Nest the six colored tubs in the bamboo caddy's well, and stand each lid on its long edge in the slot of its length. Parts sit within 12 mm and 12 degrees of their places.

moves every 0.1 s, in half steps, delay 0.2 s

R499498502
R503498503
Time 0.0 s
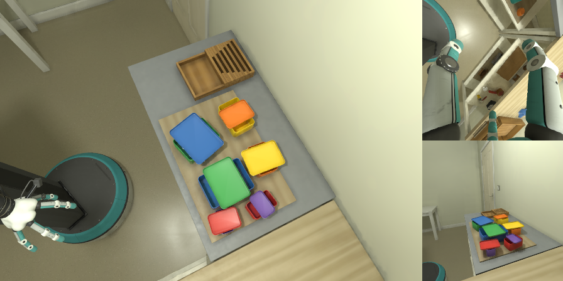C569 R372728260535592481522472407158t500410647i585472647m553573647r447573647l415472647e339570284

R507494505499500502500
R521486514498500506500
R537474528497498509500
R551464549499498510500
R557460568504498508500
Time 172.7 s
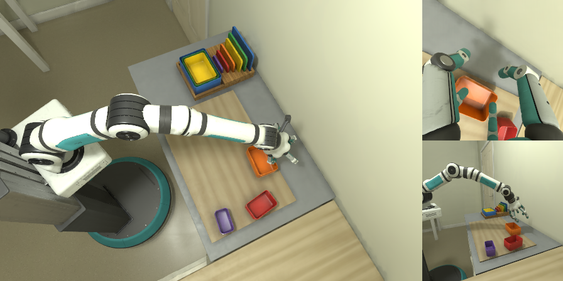C569 R578739336546587519510516402124t500426647i529491647m544561647r464549649l442481649e454645320

hold
Rr504494499l507503499
Rr502496499l504502499
Rr501498499
hold
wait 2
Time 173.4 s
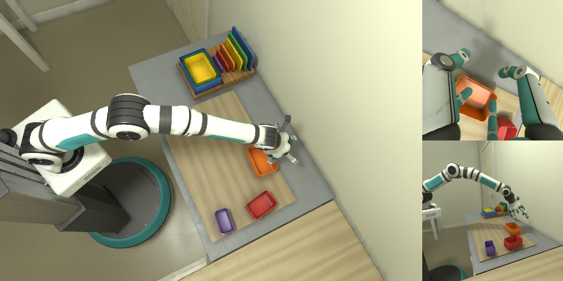C569 R578739336546587519510516402118t500426647i529491647m544561647r470541647l451484647e454645320

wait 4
R495496502
hold
hold
hold
R496510501500496500500
R493524502500492500500
R493534502
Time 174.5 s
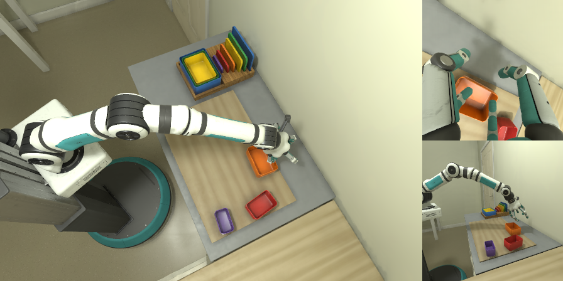C569 R578739336546587519510516402118t500426647i529491647m544561647r470541647l451484647e454645320

R496536501
R496532501
R496526501
R496520501
R498512499
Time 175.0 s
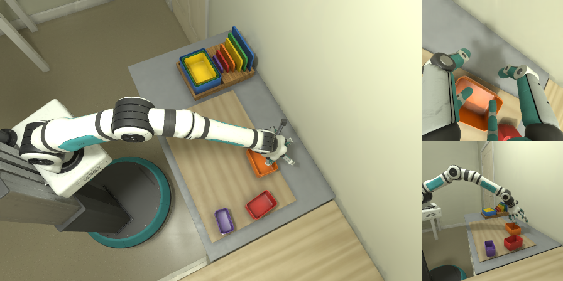C569 R577748336546587520513516402118t500426647i529491647m544561647r470541647l451484647e456649320

hold
hold
hold
Rr490514500l484495500
hold
Rr490514499l484494499
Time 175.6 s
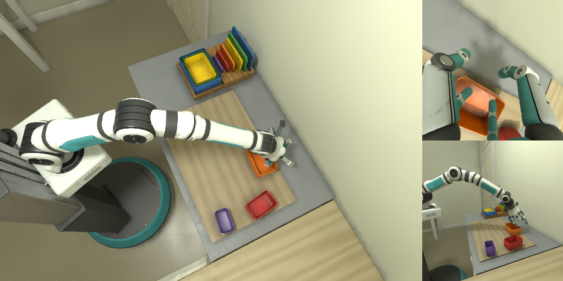C569 R577751336546587520513516402118t500426647i529491647m544561647r470542647l451484647e457650320

Rr490514498l484494498
Rr491513498l485495498
Rr493510498l487496498
Rr494508498l490497498
Rr495506499l492498498
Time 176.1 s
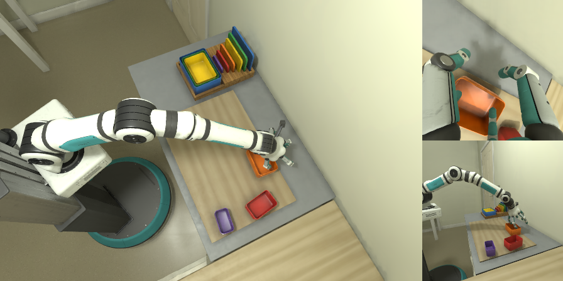C569 R577751336546587520513516402136t500426647i529491647m544561647r454564646l425475646e457650320

Rr496505499l493498499
Rr497505499l494498499
Rr497505499l495498499
Rr497504499l495498499
Rr497504499l495498499
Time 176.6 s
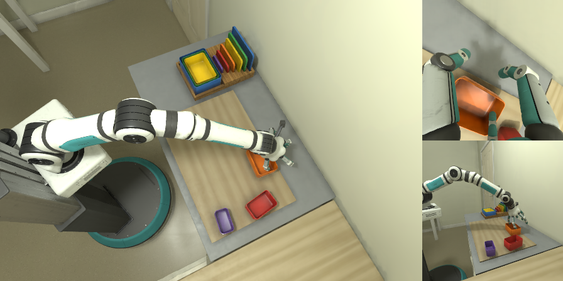C569 R577751336546587520513516402143t500426647i529491647m544561647r448572644l413472644e457650320

Rr497504499l495498498
Rr497504499l494498498
Rr497506498l492497496
Rr497508496l492495496
Rr497512494l491493494
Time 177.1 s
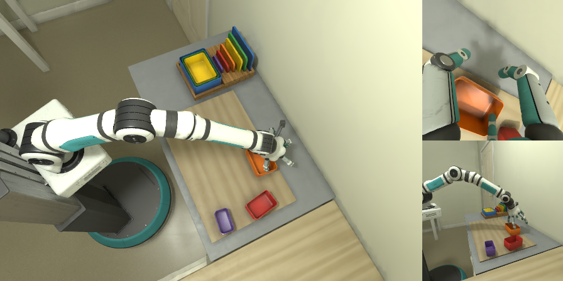C569 R577750336546587520513516402147t500426647i529491647m544561647r443576643l407471643e457650320

Rr497515492l490490492
Rr498518490l490487491
Rr499519490l490486491
R497492501
R495480502
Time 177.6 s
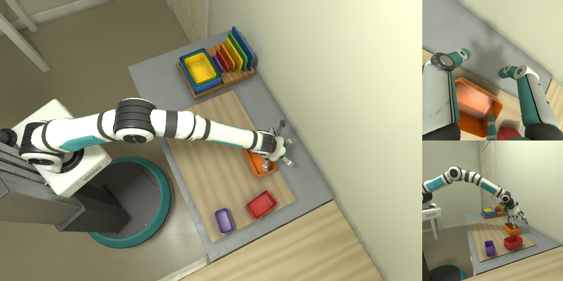C569 R577750336546587520513516402149t500426647i529491647m544561647r439578642l404473642e457650320

R488460517r503507497l499492498
R475444536r505509496l499488497
R455442569r505511495l497488496
R438450595501498498500r503514493l494487493
R428460615r500518491l491486492
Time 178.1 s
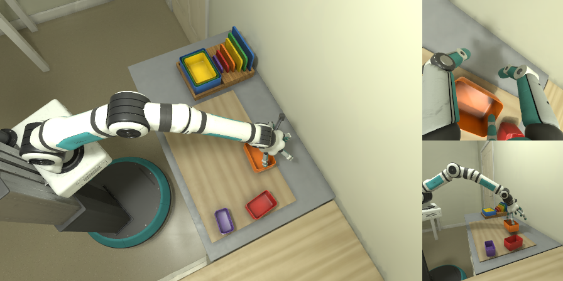C569 R574742341546586520513516402148t500426647i529491647m544561647r441577643l406472643e454645321

R425466618503498499500l490486491
R425468618504498499500
R423470617504496499500
R425472620503496499500
R425472620503498499500
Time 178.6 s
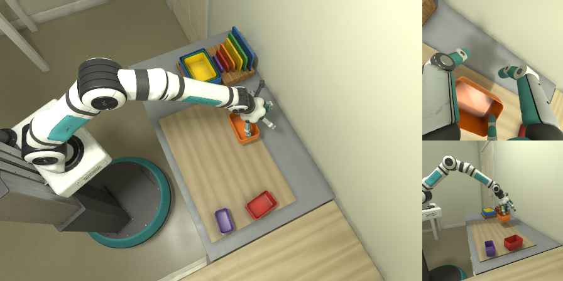C569 R555733372547585523515518403149t500426647i529491647m544561647r441578642l407473643e441630333

R425472620504498499500
R423472617505498498500
R425474618505498498500
R425472618504496499500
R425474618504496499500
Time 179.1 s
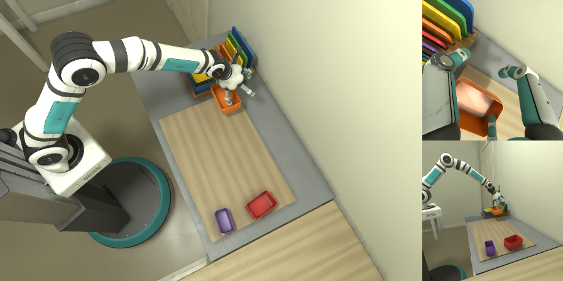C569 R535726404549583526518520404149t500426647i529491647m544561647r441578642l407473643e429622344

R425474618
R426482616503498499500
R430490611503498499500
R441506590
R459520564
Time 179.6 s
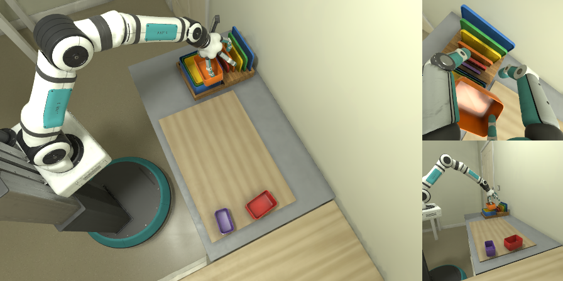C569 R515721436549582530520522405149t500426647i529491647m544561647r441578642l407473642e419620354

R478524533
R492520510
R499508497
R499502496502500501500
hold
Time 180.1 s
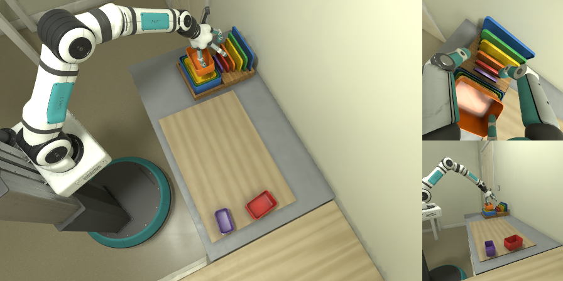C569 R507726448549582530520523405149t500426647i529491647m544561647r441578642l407473642e417624362

hold
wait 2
R502498494
R503498492
R502498494
hold
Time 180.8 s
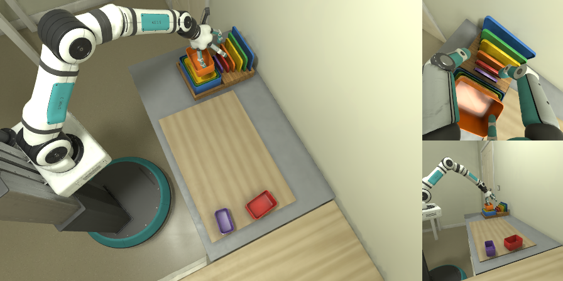C569 R507726448549582531520523405149t500426647i529491647m544561647r441578642l407473642e417624362

Rr500504499l496494497
Rr502505500l495492496
R499504497r503505500l494489496
R497510497499500502500r503509498l495487495
R497512497r501515493l494487494
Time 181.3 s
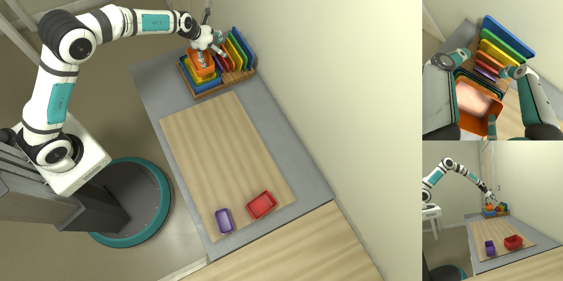C569 R508726447549582531520523405148t500426647i529491647m544561647r441577643l406472642e418624362

R499510497r500519491l491486492
R497510490
R494508481
R496508482r498509495l496496496
R499512491r501509495l496495496
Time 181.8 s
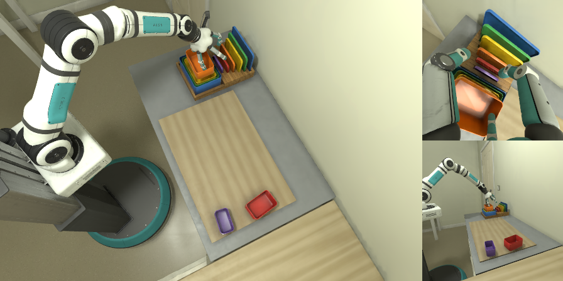C569 R507730447548582530520523405148t500426647i529491647m544561647r441576644l406471644e418625363

R501526503495500502500r503510495l496493495
R504540512492500506500r505511495l497491495
R506550515489500507500r502515493l496489494
R505552510487500506500r499518490l491486492
R501542504492500506500
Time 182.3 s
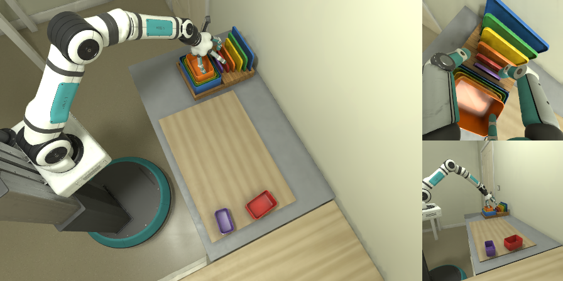C569 R507737447546584527520520404148t500426647i529491647m544561647r444578643l408473643e420628365

R499530497
R499518496500500500500r499503500l498495499
R499510496r501501501l499493500
R499504497r503501502l500491500
Rr502506499l498489498
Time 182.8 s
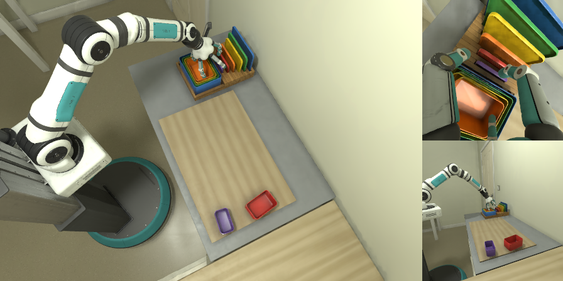C569 R507747448544587522519515403149t500426647i529491647m544561647r441578642l408472643e424635370

Rr501511496l493488494
Rr498518491l487489491
R501498498r504498502l504502502
Rr504498501l505502502
Rr505497501l507501502
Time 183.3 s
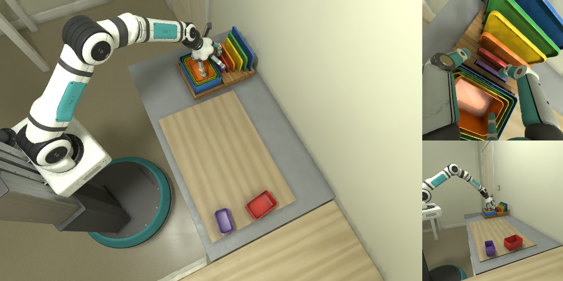C569 R507747448544587522519515403147t500426647i529491647m544561647r442575645l407470644e424635370

Rr502498500l502501500
hold
Rr500501500
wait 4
R499488497
R500474494
